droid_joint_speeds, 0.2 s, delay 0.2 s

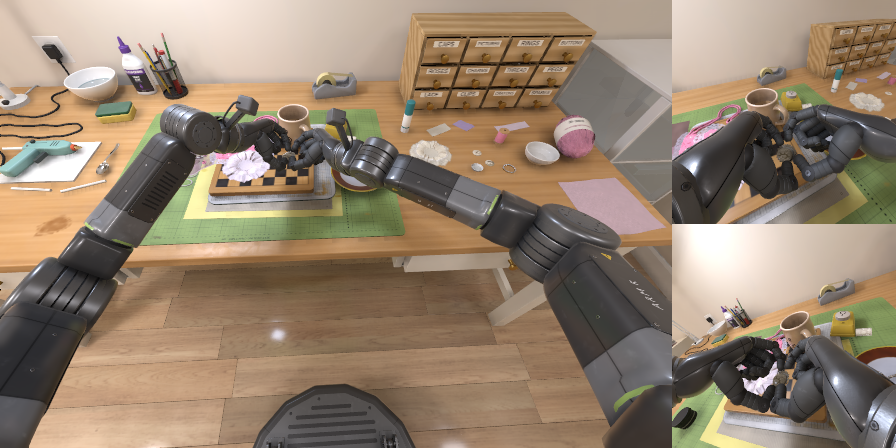R joints 74 23 -75 82 -140 26 -79, 649 71 105, 10 87 -48, 99 -11 0, 14, tips 17 26 106, 17 67 108, 6 43 73, -10 41 64, -21 39 59. L joints 63 27 -42 82 59 -59 39, 649 75 98, -2 -57 -82, -99 11 -5, 15, tips 17 -25 106, 17 -66 108, 6 -43 71, -10 -41 62, -21 -39 56. Torso joints 192. Camera 149 -4 516, 59 -4 -81, -5 -100 1

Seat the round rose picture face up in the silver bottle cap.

[0.09, 0.06, -0.03, 0.07, 0.10, 0.08, -0.03, 0.85, 0.000, 0.000, 0.000, 0.000, 0.000, 0.000, 0.000, 0.000, 0.006, 0.000, 0.000, 0.000, 0.000, 0.000, 0.000, 0.00, 0.00, 0.00, 0.00, 0.00, 0.00, 0.00, 0.85, 0.000, 0.000, 0.000, 0.000, 0.000, 0.000, 0.000, 0.000, 0.000, 0.000, 0.000, 0.000, 0.000, 0.000, 0.000, 0.000]
